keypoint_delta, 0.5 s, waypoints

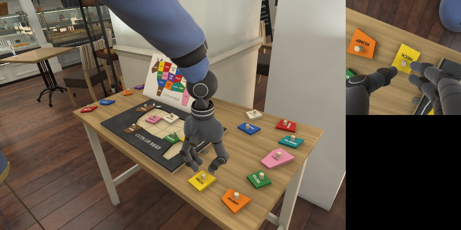R 50 465 494, 0 100 0, -88 0 48, 23, tips 0 -24 176, 15 23 178, -15 22 178. Base. Camera 529, -5 49 87, 100 10 0

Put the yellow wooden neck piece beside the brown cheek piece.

R499507501505500496497501501t500499500i500500500m500500500 B500500500
